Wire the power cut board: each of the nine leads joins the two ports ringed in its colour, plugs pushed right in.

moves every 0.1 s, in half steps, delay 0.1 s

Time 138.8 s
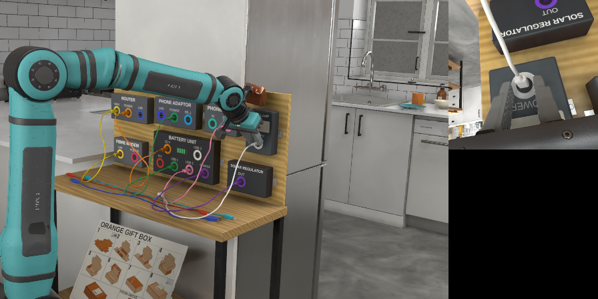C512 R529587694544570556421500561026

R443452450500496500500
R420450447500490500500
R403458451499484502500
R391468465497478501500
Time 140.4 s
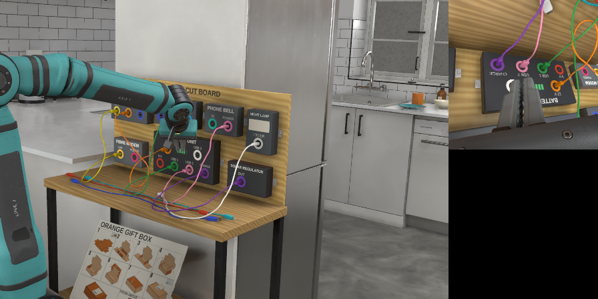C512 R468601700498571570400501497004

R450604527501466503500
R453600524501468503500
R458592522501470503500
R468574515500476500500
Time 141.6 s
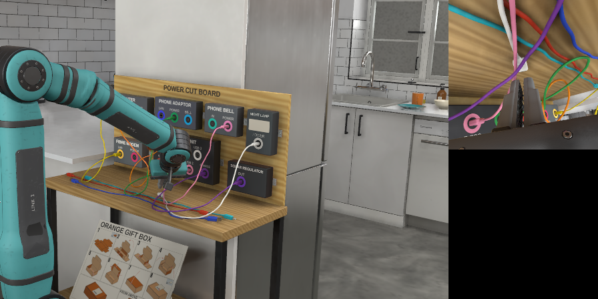C512 R454629707475570567406500465004

R491514505523504507500
R505516509523506507500
R510512508519504506524
R511506505511504505500
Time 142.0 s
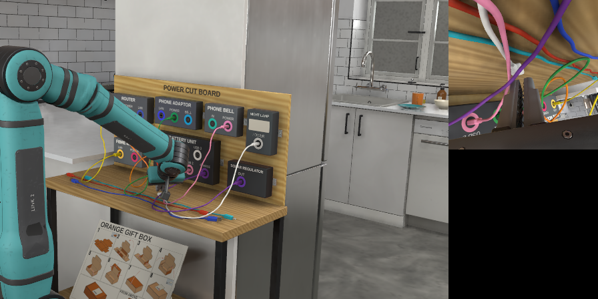C512 R453632708474559576405500468004

hold
hold
R498498499
R497504501
R497512501
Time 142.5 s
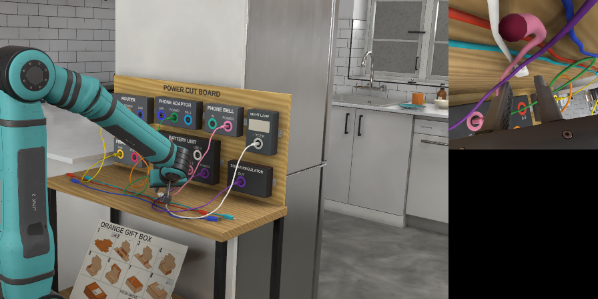C512 R454633708474557578405500469028

R497518503
R497518503
R497512501
hold
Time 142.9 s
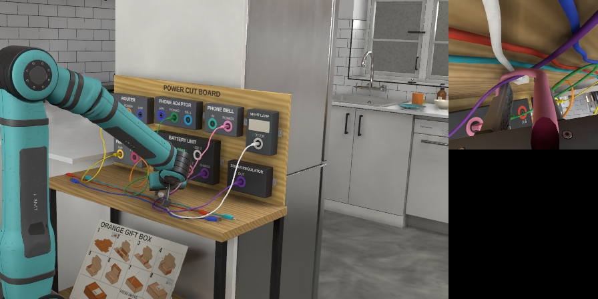C512 R454636709474557578405500469028

hold
hold
R501498498500500500472
hold
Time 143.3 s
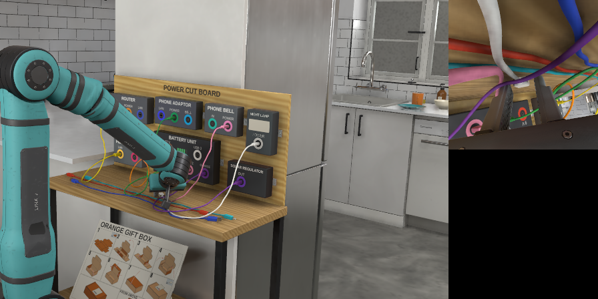C512 R454637709475557578405500469024

R498498499
hold
hold
hold
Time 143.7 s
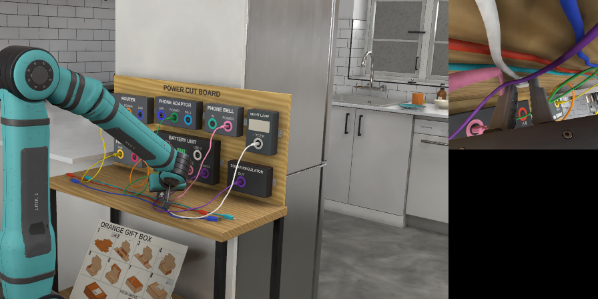C512 R454637709475557578405500469016

hold
R499484493
R493470486
R477450471498504499500
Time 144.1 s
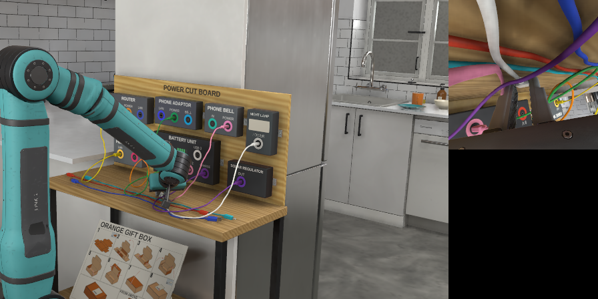C512 R454635708474557578405500469016

R459442457496508498500
R442442446494512498500
R437452443494514498500
R446466454494512498500
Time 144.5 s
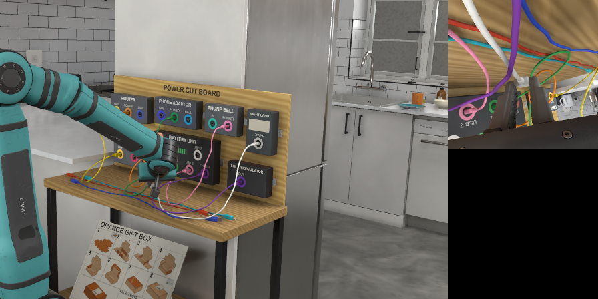C512 R445625700480560578403500475016

R460480466496508498500
R479490483
hold
hold
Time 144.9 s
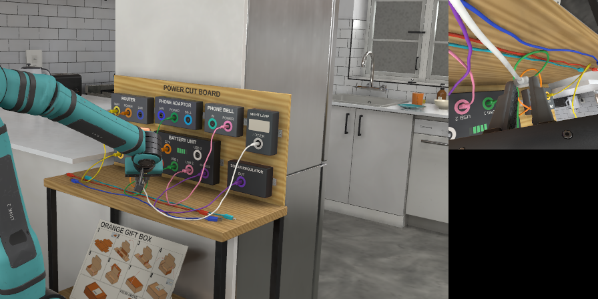C512 R440622696483561577402500479016

hold
R499498497500500500500
R497496497
R492490484500504500500
R483478467500508500500
